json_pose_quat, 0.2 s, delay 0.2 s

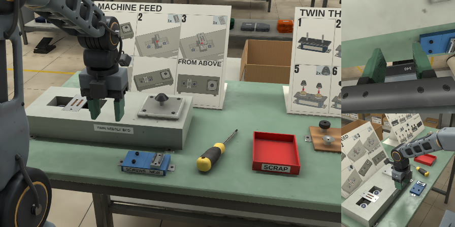R 420 -51 101, -1 0 -100, -4 -100 0, 47. Base. Camera -324 -314 516, 87 13 -48, 15 -99 -1
{"arm": {"position": [0.420, -0.051, 0.101], "rotation": [0.002, 1.000, -0.018, -0.003], "gripper": 0.047}, "base": [0.000, 0.000, 0.000]}

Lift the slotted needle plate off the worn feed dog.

{"arm": {"position": [0.487, 0.018, 0.100], "rotation": [0.000, 1.000, -0.018, -0.002], "gripper": 0.055}}
